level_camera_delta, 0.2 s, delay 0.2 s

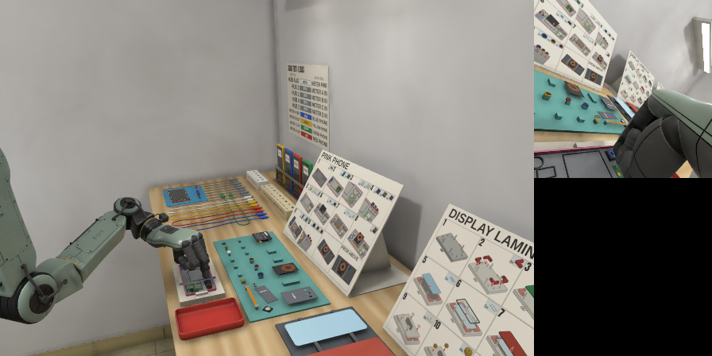R -194 560 1008, 42 88 -22, 78 -47 -41, 0, tips 27 53 97, 23 58 149, 8 52 90, -13 48 80. Camera 603, -2 29 96, 100 5 0

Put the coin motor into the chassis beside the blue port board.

R500495500503500506500t500500500i500500500m500500500r500500500
